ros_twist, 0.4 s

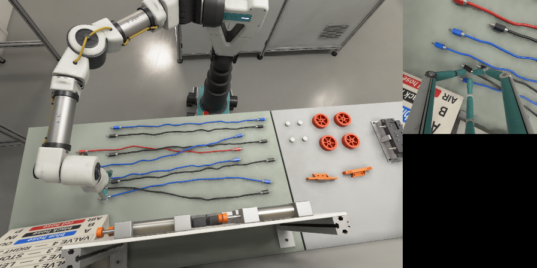R 692 -452 45, 1 -17 -99, -3 99 -17, 18, tips 0 -17 198, 13 7 198, -13 7 198. Base. Camera 797 -125 904, -38 3 -93, -6 100 6

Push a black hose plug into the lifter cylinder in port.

twist: {linear: {x: 0.000, y: -0.002, z: -0.041}, angular: {x: -0.02, y: 0.00, z: 0.00}}
gripper: {position: 0.025}
thumb: {thumb_x: 0.000, thumb_y: -0.005, thumb_z: 0.002}
index: {index_x: 0.008, index_y: 0.005, index_z: 0.004}
middle: {middle_x: -0.006, middle_y: 0.002, middle_z: 0.004}
cmd_vel: {linear: {x: 0.000, y: 0.000}, angular: {z: 0.000}}
